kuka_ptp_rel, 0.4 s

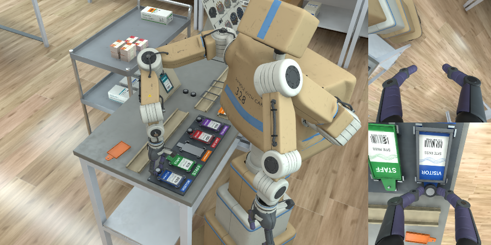R joints 83 21 -115 89 -63 -6 127, 376 -202 33, -1 0 -100, 86 51 -1, 24, tips 0 -19 146, 0 22 147. L joints 138 -17 146 126 36 18 73, 324 333 226, 0 0 -100, 22 98 0, 53, tips 0 35 146, 0 -35 147. Torso joints 624. Base. Camera 822 740 1204, -39 -64 -66, -85 52 0

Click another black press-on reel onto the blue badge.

R: PTP_REL {A1 -1.24, A2 -0.44, A3 -0.43, A4 -1.78, A5 1.00, A6 -0.28, A7 -1.19}
R: GRIP(7.6)
R: SET_thumb({thumb_x 0.0, thumb_y 20.6, thumb_z -13.5})
R: SET_index({index_x 0.0, index_y -29.3, index_z -22.7})
L: PTP_REL {A1 -0.09, A2 0.03, A3 0.05, A4 -0.27, A5 0.00, A6 0.16, A7 0.16}
L: GRIP(53.3)
